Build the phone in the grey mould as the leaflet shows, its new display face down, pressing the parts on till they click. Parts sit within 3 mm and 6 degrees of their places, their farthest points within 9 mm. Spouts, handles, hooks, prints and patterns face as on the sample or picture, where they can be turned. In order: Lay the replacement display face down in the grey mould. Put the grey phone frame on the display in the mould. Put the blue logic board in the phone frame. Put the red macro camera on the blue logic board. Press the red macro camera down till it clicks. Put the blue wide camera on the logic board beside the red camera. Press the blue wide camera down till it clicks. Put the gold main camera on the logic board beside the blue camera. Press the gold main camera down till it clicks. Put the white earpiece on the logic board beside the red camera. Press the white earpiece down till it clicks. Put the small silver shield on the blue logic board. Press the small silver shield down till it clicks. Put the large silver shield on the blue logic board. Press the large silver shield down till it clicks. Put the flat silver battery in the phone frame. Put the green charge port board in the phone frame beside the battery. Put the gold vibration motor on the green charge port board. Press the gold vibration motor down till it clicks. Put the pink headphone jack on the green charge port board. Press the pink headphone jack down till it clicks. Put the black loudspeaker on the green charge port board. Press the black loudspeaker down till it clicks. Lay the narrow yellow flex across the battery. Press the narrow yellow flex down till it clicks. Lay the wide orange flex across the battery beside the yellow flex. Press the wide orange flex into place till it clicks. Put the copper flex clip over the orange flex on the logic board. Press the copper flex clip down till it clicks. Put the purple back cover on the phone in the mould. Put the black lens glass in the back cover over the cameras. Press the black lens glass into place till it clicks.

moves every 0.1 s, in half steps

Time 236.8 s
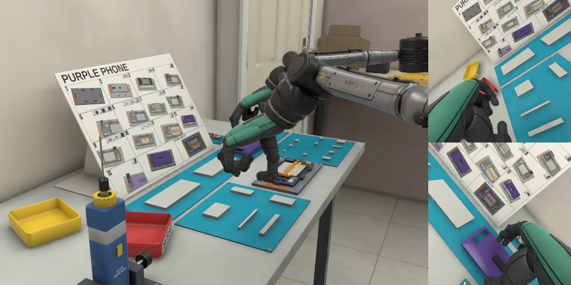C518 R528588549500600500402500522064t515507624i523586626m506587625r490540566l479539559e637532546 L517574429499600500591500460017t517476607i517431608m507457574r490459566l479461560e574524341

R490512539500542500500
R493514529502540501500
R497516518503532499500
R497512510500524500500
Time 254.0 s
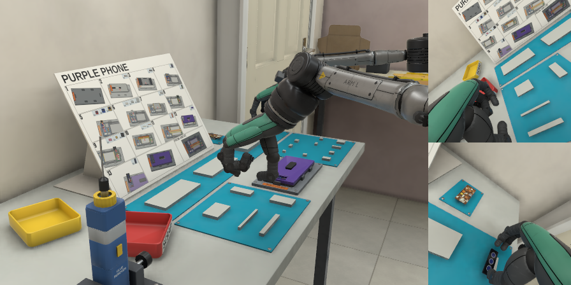C518 R543591586499600501419499559042t515519624i523575625m506576625r490540566l479539560e645532550 L517574429499600500591500460017t517476607i517431608m507457574r490459566l479461560e574524341

R500514500
R502514501
R502510501
R502506501
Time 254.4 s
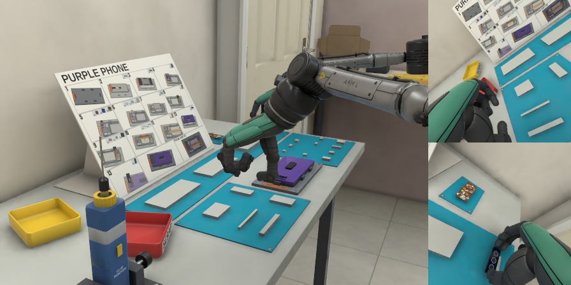C518 R543594586500600500420499559042t515519624i523575625m506576625r490540566l479539560e644534550 L517574429500600500591500460017t517476607i517431608m507457574r490459566l479461560e574524341

R500502500
R501502498
hold
R500500500
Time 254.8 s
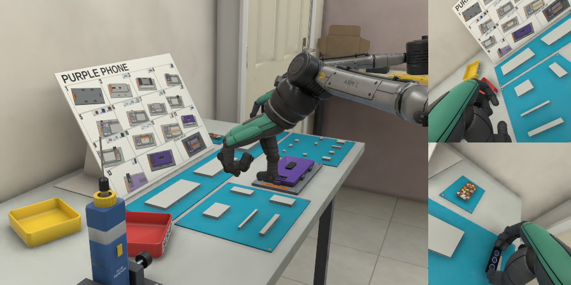C518 R543595586499600501420499559042t515519624i523575625m506576625r490540566l479539560e644534550 L517574429500600500591500460017t517476607i517431608m507457574r490459566l479461560e574524341

hold
Rt500506500i500495500m500495500
hold
Rm500495500
